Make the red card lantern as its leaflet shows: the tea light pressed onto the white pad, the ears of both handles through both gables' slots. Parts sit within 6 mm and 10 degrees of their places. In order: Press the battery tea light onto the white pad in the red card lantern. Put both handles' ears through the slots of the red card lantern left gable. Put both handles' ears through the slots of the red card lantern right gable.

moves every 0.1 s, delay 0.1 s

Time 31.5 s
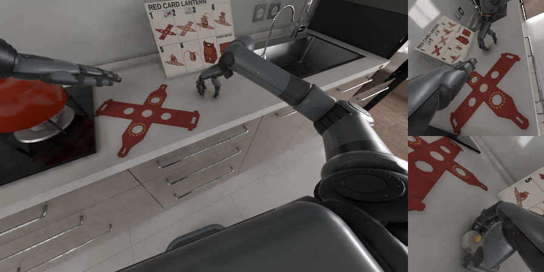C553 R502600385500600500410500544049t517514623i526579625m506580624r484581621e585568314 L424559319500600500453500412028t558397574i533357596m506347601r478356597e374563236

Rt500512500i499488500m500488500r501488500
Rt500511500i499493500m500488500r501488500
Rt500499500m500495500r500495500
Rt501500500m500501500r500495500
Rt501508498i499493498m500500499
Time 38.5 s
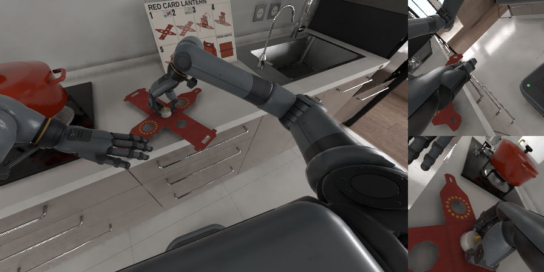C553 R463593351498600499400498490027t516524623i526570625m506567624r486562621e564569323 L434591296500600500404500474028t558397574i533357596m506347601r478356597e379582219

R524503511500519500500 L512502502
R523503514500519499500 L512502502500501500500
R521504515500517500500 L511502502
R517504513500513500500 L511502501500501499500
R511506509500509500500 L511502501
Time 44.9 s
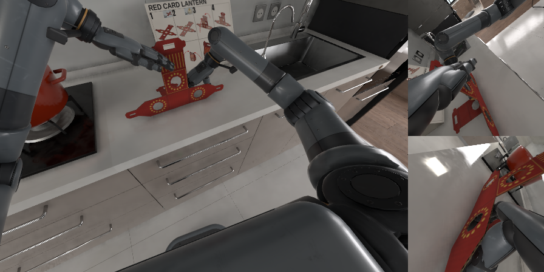C553 R490600385491598516410499457096t517487622i529604624m506606625r487540567e567566323 L448558348500600499411500454028t558397574i533357596m506347601r478356597e396562274

Ri500503499 L480525541501495500500
L484534536501493501500
L486539531501492501500
L483543527501491501500
L480542524501490500500
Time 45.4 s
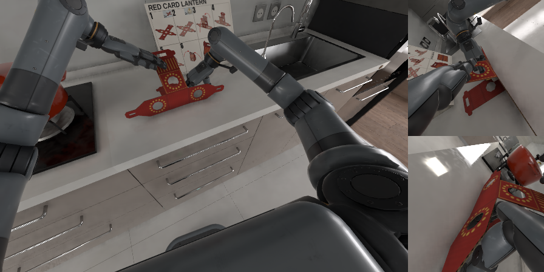C553 R490600385492598515410499457096t517487622i529606623m506608624r487540567e567566323 L438572368500600499416500446028t558397574i533357596m506347601r478356597e402561279

Rm500499501 L484542523501491500500
L492540521501492500500
Rm500499501 L499534512501494501500
Rm500498500 L501528502501496501500
L502520496
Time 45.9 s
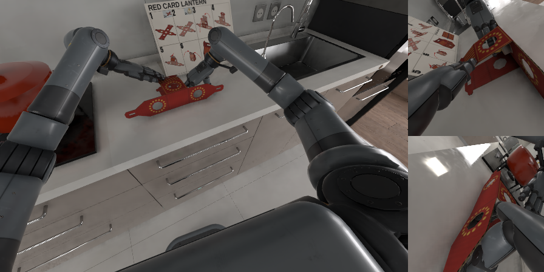C553 R490600385491598515410499457096t517487622i529607623m506609624r487540567e567566323 L432592379500600499425500434029t558397574i533356595m506347601r478356597e406566280

Rm500496500 L502514495500499500500
Ri500498501m500495501 L503509497
Rm500495501 Li500502502
Rm500495501
Ri500497501 Li500502502
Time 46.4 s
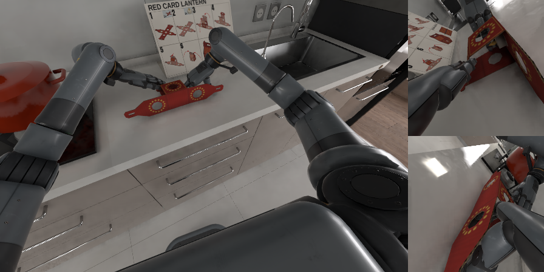C553 R490600385491598515410498457096t517487622i529608623m506609624r487540567e567567323 L433598377501600500426501432029t558397574i533356595m506347601r478356597e405571277

Rm500494501 L499498500
L498487502500501501500
Ri500496501 L498473502500503501500i500502502
Rm500495501 L501464494500505500500t499499499
Ri500496502 L505462484499507500500
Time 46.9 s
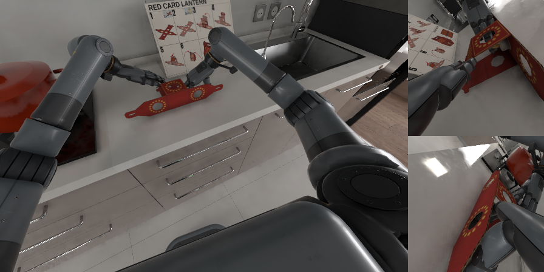C553 R490600385491598515410498457096t517487622i529607623m506606624r487540567e567567323 L432593377500600500425500434028t558397574i533358597m506347601r478356597e405568279

Ri499494502m500497501 L510464473499507500500i500499500
L516467466499507500500i500499499
Ri500496501 L522472462499507500500t500500501
Ri500498501m500499501 L525476461499507499500i500499498e488503489
L527481458499506499500t501501501i500498497
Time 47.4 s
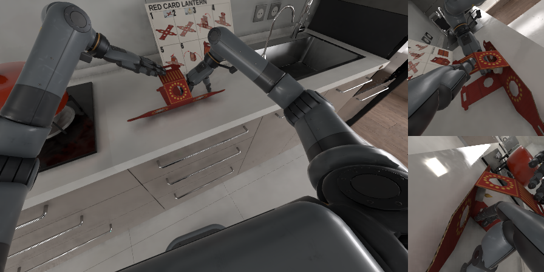C553 R489600385491598515410499457096t517487622i529605624m506605625r487540567e567567323 L439574363499600501417500444027t558396573i533359599m506347601r478356597e400566275

Ri500497501 L525486457499506500500
Rm500499500 L523490455499505500500t499500500
L523495453498505499500
L523503453
L522511454
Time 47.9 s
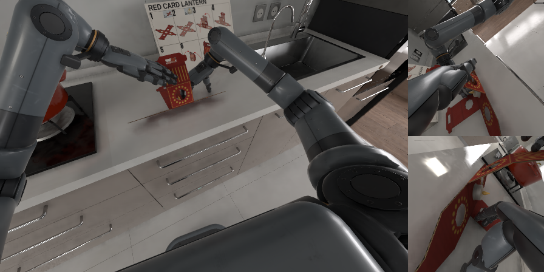C553 R490600385491598515410499457096t517487622i529605624m506606625r487540567e567567323 L452566339499600501412500453027t558397574i533359599m506347601r478356597e394570268

L512514460
Rm500500501 L499512467
R501501500i500496501 L486508474499500500500
R501498500i500495501 L476504482498500502500
R500493500 L471498494495500508500
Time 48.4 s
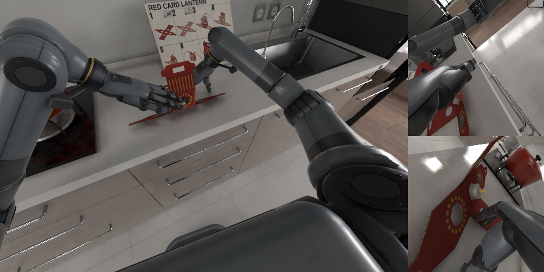C553 R490600385491598515410499457096t517487622i529605624m506607625r487540567e567566323 L456571318499600501411500454027t557397574i533359599m506347601r478356597e388578256

R499487499m500500499 L472492504492500513500e487464507
R500483498i500503500m500501499 L477489510492500515500e487454511
R502481497i500505499 L483490511493500513500e493458512
R502479497 L490494507496500508500e497476507
R502482496 L496498502
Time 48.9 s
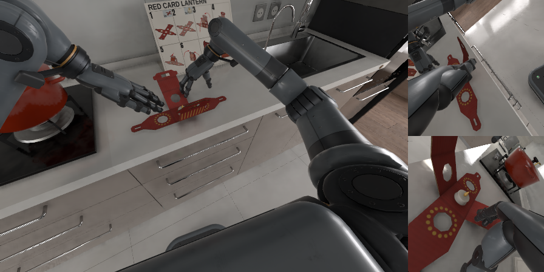C553 R490593384493598516410500457096t517487622i529604624m506607625r487540567e567564324 L442567319479597489414476455027t557397574i533359599m506347601r478356597e383562257

R500490497i500501500
R500496499
hold
hold
R499496501498503500500 L501500505499501501500e501494504
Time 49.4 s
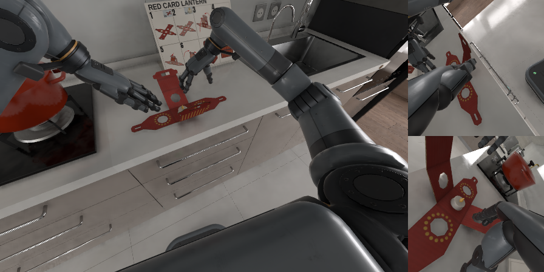C553 R490588383493599516410500457096t517487622i529606624m506607625r487540567e568562324 L441567319477597488414474455027t557397574i533359599m506347601r478356597e382560258

R498492501496507499500 L500501509499502502500e502491506
R496489502495511499500 L500503513499503503500e502487507
R495488502494514499500 L500504515499503503500e504489509
R494486502493516499500 L500504516499503504500
R493486503494517499500 L500505516499503504500
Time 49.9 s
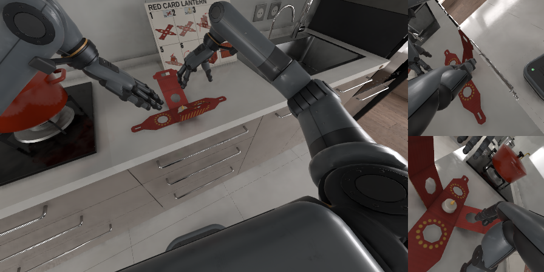C553 R489584384496600509404499471096t517487622i529605624m506607625r487540567e567560325 L441568325473595487414470459027t557397574i533359599m506347601r478356597e384555261

R492488503495517499500 L500506516499504504500
R491489503496517499500 L501507517499504504500
R491491504497517499500e500493501 L501508517499504503500e508492511
R490493506498518499500 L501509516499503503500e506487509
R488494508499518499500 L500509514499503503500e506490508
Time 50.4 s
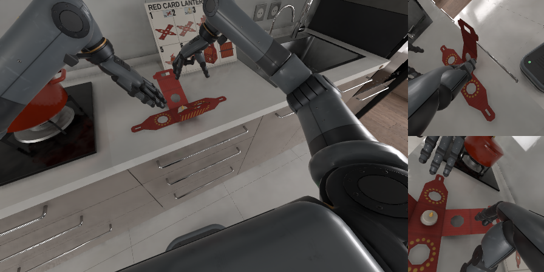C553 R485577385500600500400500503096t517487622i529605624m506607625r487540567e565557326 L441572334465593486414462466027t557397574i533359599m506347601r478356597e389553269

R485495510500518500500 L501509513500503503500
R482496511500518500500 L501509512500503503500
R481496512500518499500 L501509510
R482497512501518499500 L502509508500501501500
R481497511501518499500 L501509506500501502500
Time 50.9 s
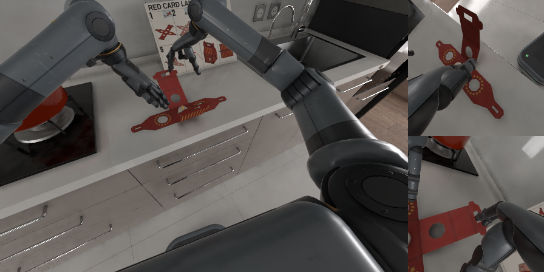C553 R476575391501600498407502537096t517487622i529605624m506607625r487540567e560554327 L441577341460591486414458471027t557397574i533359599m506347601r478356597e393551273

R482497510501519499500 L502510504
R484498508501518499500 L503511503500501500500
R486500504500517499500 L503516502
R488502501500517499500 L503519502
R489507499500516499500 L503520501
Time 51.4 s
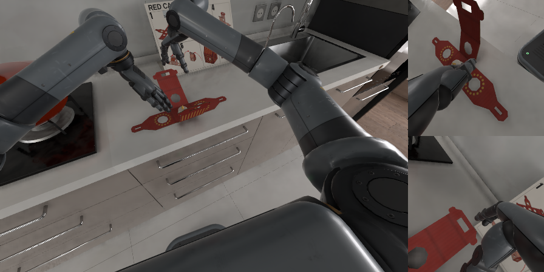C553 R467574395503600497425504566096t517487622i529605624m506607625r487540567e551552329 L442583343458590487414456473027t557397574i533359599m506347601r478356597e395553274

R490512498499516499500 L503520501
R492516497499515499500 L502519500
R493518497499514499500 L500516499
R494516497500511500500 L500512500
R496512498500507500500 L500509499
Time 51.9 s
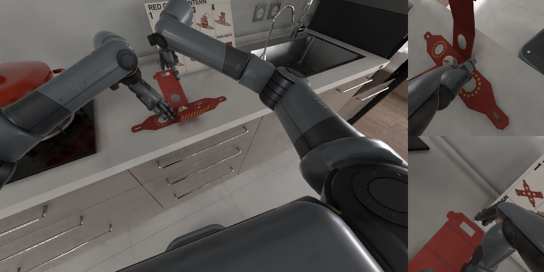C553 R462581394503600494448507585096t517487622i529605624m506607625r487540567e546555328 L443593344458590487414456473028t557397574i533359599m506347601r478356597e395558274

R498507500 L500508499
R500504502499501500500 L500507500m500502502
hold
R500500501500500500500 Lm500502503
R501498498e503497501 Lm500502503
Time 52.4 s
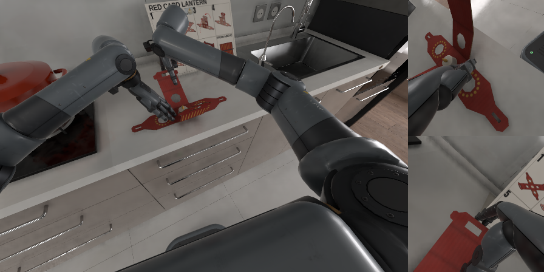C553 R461584394503600494453507588096t517487622i529605624m506607625r487540567e545556329 L443595344461591489413459472028t557397574i533359599m506346600r478356597e394559273

R507485488e513494501
R514471476499500499500e521491500 Lm500503503
R519466467e524490500
R521468462498500499500 Lm500503504
R523474459497500499500
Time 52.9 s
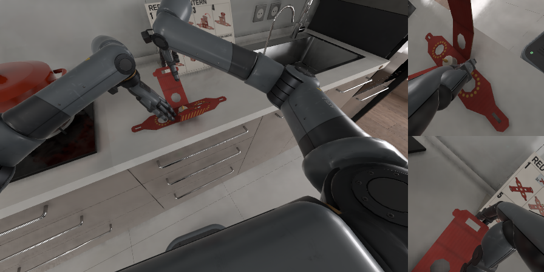C553 R466573385503600494453507588096t517487622i529608623m506607625r487540567e553553329 L443594344461591489413460472028t557397574i533359599m506347600r478356597e394559273

R524480456
R525489455497500499500i500496501 Lm500502503
R524495456 Lm500502502
R523499458
R521502460i500503499e524499491 Lm500503503
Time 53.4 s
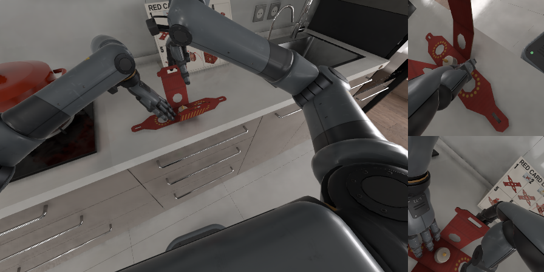C553 R479563361504600493454508588096t517487622i529603625m506607625r487540567e568553326 L443594344461591489413460472028t557397574i533359599m506347601r478356597e394559273

R517505468498500499500e519500492 Lm500502502
R514508476 Lm500501501
R511511482i500503499 Lm500501500
R509514484 Lm500501500
R507513488m500499500 Lm500501499
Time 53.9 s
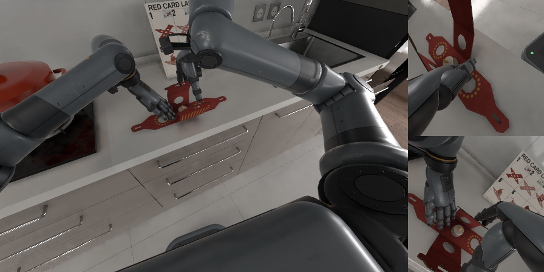C553 R488566344504600492454509588096t517487622i529605624m506608624r487540567e579554321 L443594344461592489413460472027t557397574i533359599m506348603r478356597e394559273

R504511493501500500500 Lm500501499
R499506501504500502500m500498500 Lm500501499
R496501508506500503500 Lm500500498
R493498514506500503500m500498501 Lm500499497
R491496518505500503500 Lm500498495
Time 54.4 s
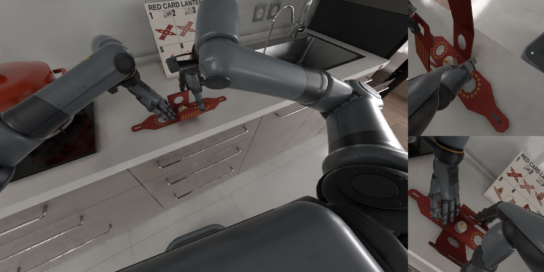C553 R489570342502600497454504589096t517487622i529607623m506607624r487540567e583557319 L443594344461592489413460472027t557397574i533359599m506348603r478356597e394559273

R489495522503500502500 Lm500497494
R488495525502500501500 Lm500497494
R488496526m500501499 Lm500498494
R488498526500500500500 Lm500500497
R489500522498500499500t500501500 Lm500500499
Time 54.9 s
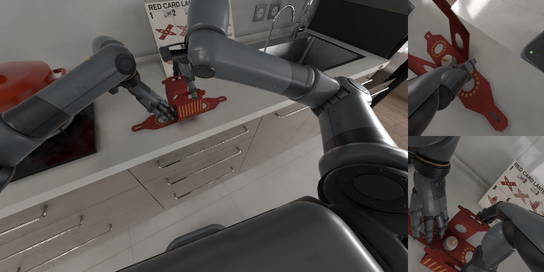C553 R483567353499600502454498589096t517486622i529607623m506606625r487540567e578556322 L443595344460591488413459472029t557397574i533359599m506345596r478356597e394559273

R492500517 Lm500501502
R496499510 Li500499498m500501503
R499500504500500500500 L501503500m500501504
Li500498497m500502504
Li500497497m500502504
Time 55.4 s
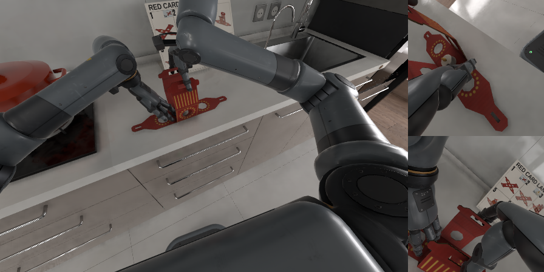C553 R479567361500600500454500589096t517487622i529607623m506607624r487540567e572555324 L443595344460591488414458472028t557397574i533360600m506344595r478356597e394559273

Lm500502504
Li500497497m500502504
Li500498497
R500501502 Lm500503504
Lm500503504
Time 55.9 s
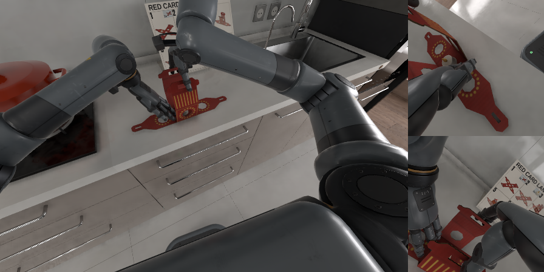C553 R479567361500600500454500589096t517487622i529607623m506607624r487540567e572555324 L443594344461591488413459472029t557397574i533357597m506345598r478356597e394559273

Li500499498m500503505
Li500499498m500504505
Li500499498m500505507
R501501501t500509502i499495502m500493501
R502500500501500501500t500515502i499489501m500488500
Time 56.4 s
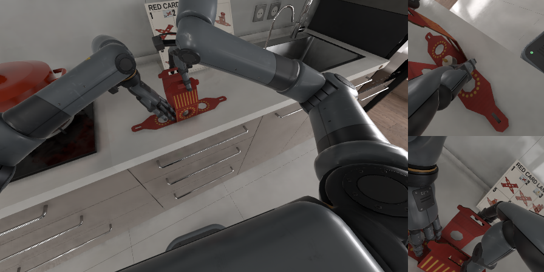C553 R479567361500600500454500589096t517487622i529607623m506607624r487540567e572555324 L443594344461591489413459472028t557397574i533359599m506345600r478356597e394559273

R502499500502500501500i499489501m500487500 Lm500506507
R502499500502500501500i499489500m500488500 Lm500507508
R501500500501500501500i499489500m500487500 Lm500507508
Ri499488500m500488500 Lm500508507
Rt500502498i499489500m500488500 Lm500508507
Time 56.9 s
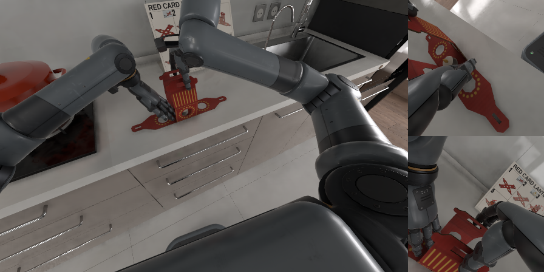C553 R479566360499600503454497589070t517503625i528590625m506589625r487540567e574556324 L443594344461592489413460472027t557397574i533360600m506347602r478356597e394559273

R500501501500500500500t500509499i499489500m500488500 Lm500506506
Rt500511500i499488500m500488500 Lm500504504
Rt499512500i499488500m500488500
Rt500511500i499487500m500488500
Rt500511500i499494500m500495500
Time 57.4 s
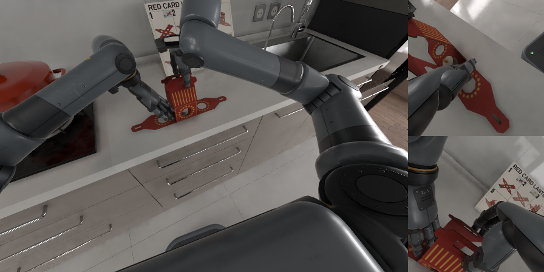C553 R480566360499600503454497589041t517513624i526571625m506571625r487540567e574556323 L443594344461591489413460472027t557397574i533360600m506347600r478356597e394559273

Rt500511500i499494500m500495500
R500501501t500511500 Lm500506506
Rt500505499i500495499m500496499
Rt501509498i499492498m500493498r500500498 Lm500506507
R500502501r500500497
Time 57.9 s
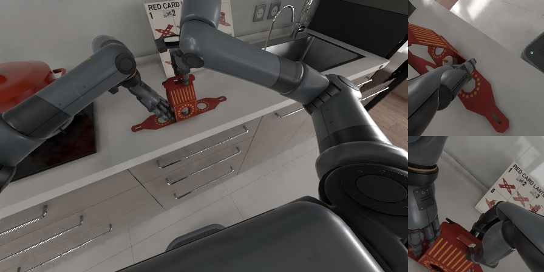C553 R480566360499600503454497589019t517527624i525562625m506562625r487540567e574556323 L443594344461591489413460472027t557397574i533360600m506347600r478356597e394559273

Rt501509498i499493498m500494498r500500497
R500502501501500501500t501508498i500494499m500495499r500500497 Lm500506507
R500502501502500501500t501509498m500495499r500501498
R500502501503500501500t501509498i500495499m500495499r500501498 Lm500506507
R500503501503500501500t501510497i500494498m500494498
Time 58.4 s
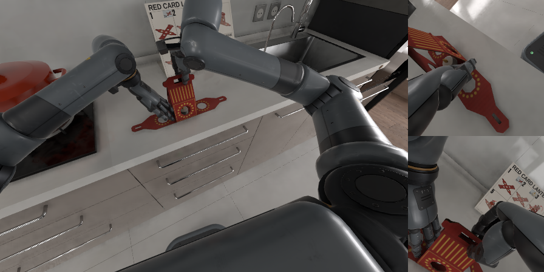C553 R480567360497600505454495588007t517532622i524555624m506556624r487540563e575556323 L443594344461591489413460472027t557397574i533360600m506346600r478356597e394559273

R500504501503500502500t501511497i499493498m500494498r500500499 Lm500507508
R500504501503500502500t501511497i499493498m500493498r500500499
R500504501t501510497m500494498
R500504501501500500500t501511496i499493498m500493497
R500504501501500500500t501513496i499492498m500492497r500500499
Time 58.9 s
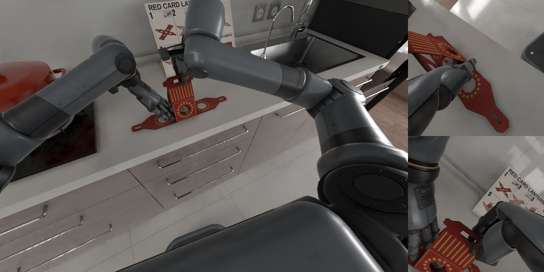C553 R479567360495599510454488588000t517537622i524552623m506553623r487541561e576558322 L443594344461591489413460472027t557397574i533360600m506347601r478356597e394559273

Rt502514495i499492497m500491496
Rt502516495i499491497m500490496r500501499
Rt502517494i499491496m500490495r500501499 Lm500506507
hold
Rt502519493i499490496m500489494r500500499 Lm500507507
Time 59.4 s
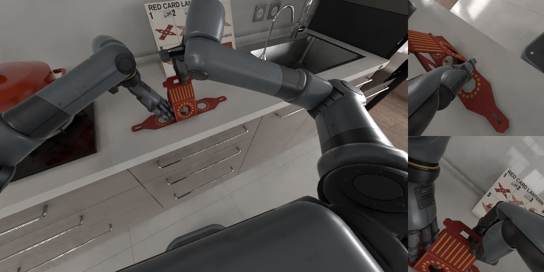C553 R479567360494599512454487588000t516537622i524550624m506552624r487542560e577558322 L443594344461592489413460472027t557397574i533360600m506346601r478356597e394559273

R500505502500500500500t503520492 Lm500508508
R499507502502500501500 Lm500507507r500499499
R499509503503500502500t503522491i499489495m500488493r500500499 Lr500499500
R499509503504500502500
R499508503t503523490i499488494m500487492 Lr500501501
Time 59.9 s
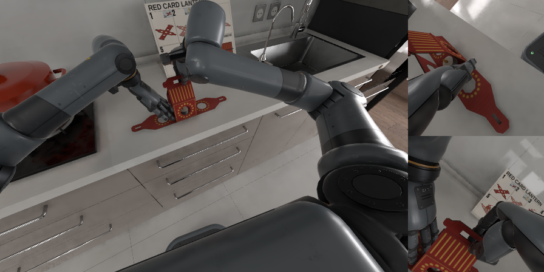C553 R479568361492599514454483587000t516537622i524550624m506552624r487542559e578559321 L443594344461592489413460471027t557397574i533360600m506347601r478355596e394559273

R500507502t503524489m500486492r500501499 Lr500501500
R500506502500500500500
Rt504526488i499487493m500485491
Lm500507507
hold
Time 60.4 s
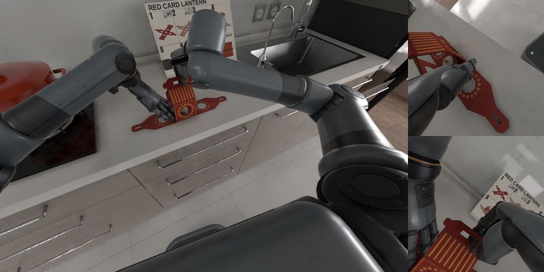C553 R479569361490598517454480587000t516538622i524550624m506552624r486543557e579560321 L443594344461592489413460471027t557397574i533360600m506347601r478356597e394559273

L497501499
R500505501 L496493498
R501506501 L494488497m500507507
R501506500 L493489495499499501500m500505504
L488493490501495497500m500496496
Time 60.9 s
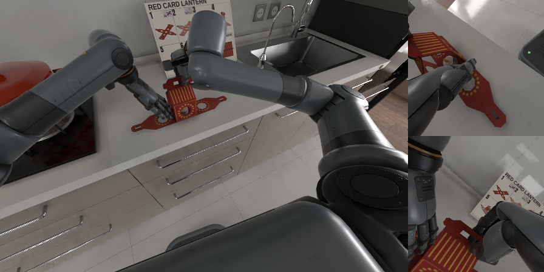C553 R479570361491598517454480587000t516538622i524550623m506552624r486543557e579560320 L442591343459591487414457472024t557397574i533360600m506354608r478356596e394558273

L481498484503491492500
L474501479505490488500m500495495
L470503477505490486500m500497497
R500502501 L466504477505493485500e472506447
R501499501500498499500 L460505479506497485500
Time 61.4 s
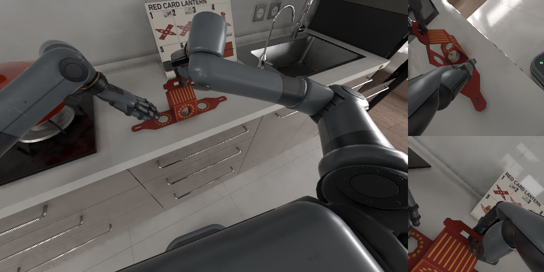C553 R479570361491598517454480587000t516538622i524550623m506552624r486543557e579560320 L430590333479597490413477456027t557397574i533359599m506348602r478356596e382561256

R501496500500496499500 L457506479506499487500r500500501
R500493500500496500500 L456508478505500489500
R502491501499496501500 L460509480504500492500
R504490503498498502500e507493498 L466510483
R508490505498499505500 L475514488
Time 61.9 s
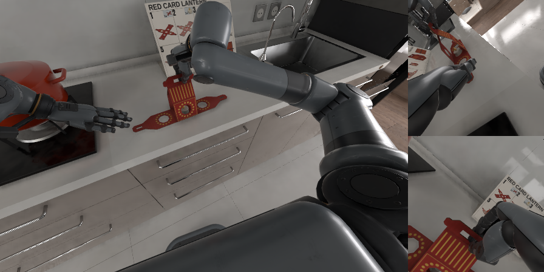C553 R480566361489598516449481584000t516538622i524550623m506551624r486543557e580559320 L409594321500600501411500454027t557397574i533359599m506347602r478356597e373562228

R513490506497500508500 L487518494499500500500
R513493506496500508500 L499518499
L509515504
L519510509
R500500500t503525489m500484490r500500499 L528505515
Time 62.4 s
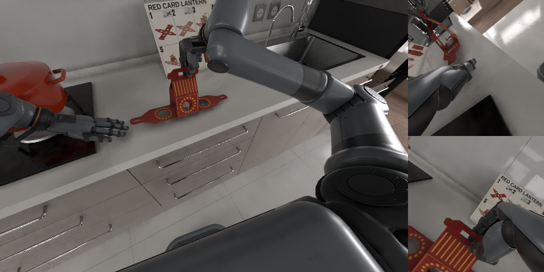C553 R483563363479597511450480585000t516538622i524550623m506551624r486543557e586558316 L406603320500600500411500454027t557397574i533359599m506347602r478356597e372564224

R497502499501500498500 L529498515
R492506496503500494500 L523492511
R488509494504500493500 L515485507
R488512493503500493500 L512480506
R493512495502500495500 L514475507
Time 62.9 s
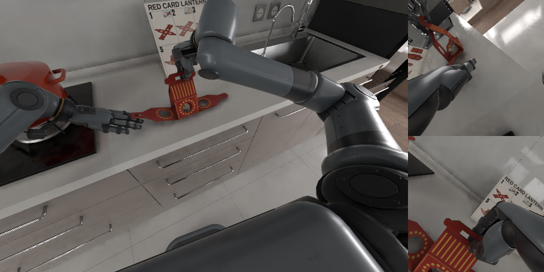C553 R480566362487598515449480584000t516538622i524550623m506551624r486543556e583558318 L418599326499600500412499453027t557397574i533359599m506348602r478356597e375567233

R498512498 L520472510m500499499
R500511500 L523472511
L520476510
L513484508
R500503500 L506492504
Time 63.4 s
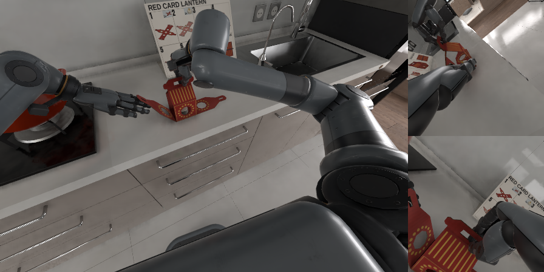C553 R479570361490598517448481583000t516538622i524550623m506551624r486543556e581559319 L428585331499600500412499453027t557397574i533359599m506347601r478356597e376564243

hold
hold
Lm500500501
R500503501499500500500 L503498502
R499503501497500499500 L511494507i500498497
R499503502496500498500 L517492511m500502501
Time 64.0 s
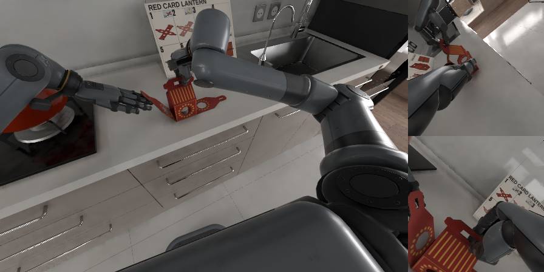C553 R479570361490598516449481584000t516538622i524550623m506551624r486543556e581559319 L430584332500600500412500453027t557397574i533359599m506347602r478356597e377563245

R499503503496500498500 L520491513m500502502e506493518
R499502502497500498500 L519493511m500500499e506495516
L516495509m500497497
L514498507m500497496
L511499506
